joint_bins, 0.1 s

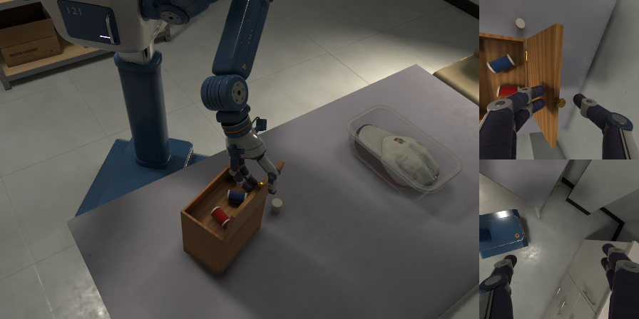R joints 172 10 102 2 -54 8, 539 -231 483, 25 18 -95, 95 -21 21, 126, tips 0 -75 146, 12 74 147, -12 74 147. L joints 156 44 95 -78 -55 -94, 554 552 340, 20 43 -88, 38 80 47, 43, tips 0 30 146, 12 -30 147, -12 -30 147. Torso joints 774. Camera 1106 563 1060, -65 -7 -76, -19 98 7

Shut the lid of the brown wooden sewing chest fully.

128 128 128 128 128 128 255 128 128 128 128 128 128 128 128 128 126 129 131 123 130 133 74 128 128 129 128 129 129 128 129 129 128
